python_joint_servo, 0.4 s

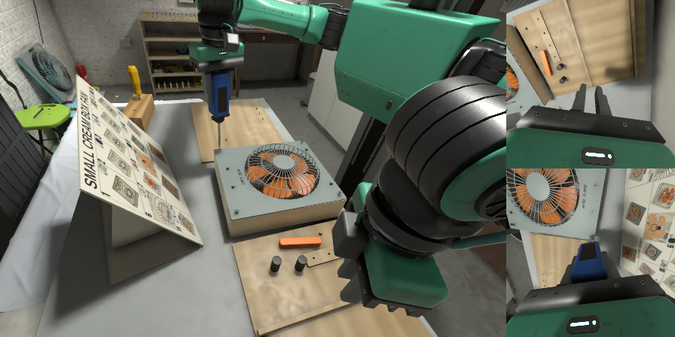R joints 99 32 -85 92 -82 99 -28, 615 -137 1048, 0 0 -100, 100 -3 0, 42. L joints 91 43 -79 76 88 -102 -12, 696 331 1016, 0 0 -100, 71 71 0, 18. Torso joints 583. Base. Camera 882 344 1302, -48 -57 -66, -81 59 8
right.servo_j([1.723, 0.563, -1.488, 1.611, -1.437, 1.729, -0.480])
right.gripper.move(0.042)
left.servo_j([1.594, 0.753, -1.382, 1.327, 1.532, -1.775, -0.217])
left.gripper.move(0.018)
torso.move(0.583)
base.move(0.000, 0.000, 0.000)

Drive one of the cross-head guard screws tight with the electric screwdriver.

right.servo_j([1.708, 0.570, -1.493, 1.623, -1.452, 1.710, -0.469])
right.gripper.move(0.032)
left.servo_j([1.594, 0.752, -1.382, 1.326, 1.532, -1.775, -0.218])
